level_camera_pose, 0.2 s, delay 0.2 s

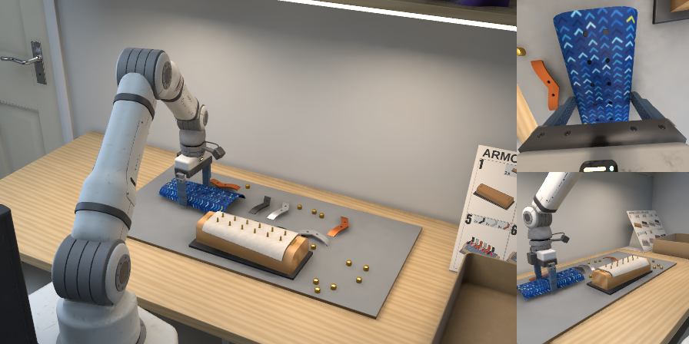R -164 865 1495, 0 100 0, -49 0 -87, 103. Camera 896, 1 47 88, 100 -1 0
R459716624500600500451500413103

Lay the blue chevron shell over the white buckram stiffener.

R464700615499600500451500413091
